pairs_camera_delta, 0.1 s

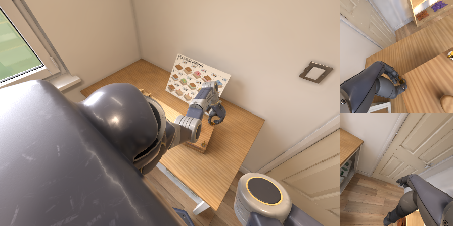R 465 358 289, 0 64 77, 85 -41 34, 96, tips 15 -12 123, 21 106 124, 4 106 125, -13 107 122, -28 104 102. L 265 48 871, -18 57 80, -91 -41 9, 14, tips 31 -32 124, 22 -63 126, 6 -59 125, -10 -41 63, -21 -40 57. Base. Head 58 50. Camera 1587, 0 -64 -77

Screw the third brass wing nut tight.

R: position x=-1 y=+0 z=+0 rotation rx=+0.0 ry=+0.1 rz=-0.1 | L: position x=-1 y=+0 z=+0 rotation rx=-0.2 ry=+0.4 rz=+0.7 grip=-14 thumb thumb_x=-16 thumb_y=-7 thumb_z=-1 index index_x=+1 index_y=+5 index_z=-1 middle middle_x=+0 middle_y=+1 middle_z=+0 ring ring_x=+0 ring_y=+0 ring_z=-1 little little_x=+0 little_y=+0 little_z=-1 | base forward=+0 left=+0 turn_left=+0.0
